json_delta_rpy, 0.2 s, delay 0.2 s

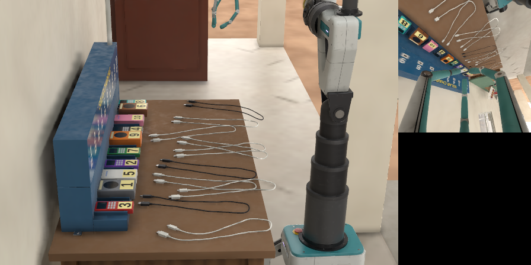R 420 -216 430, 34 53 -78, -47 81 34, 24, tips 0 -18 200, 16 9 200, -16 9 200. Base. Camera 671 2198 1052, -7 -91 -40, -100 7 0

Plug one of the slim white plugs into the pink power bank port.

{"arm": {"position": {"x": 32.3, "y": 2.1, "z": 11.4}, "rotation": {"roll": 3.6, "pitch": -12.5, "yaw": -0.3}}}
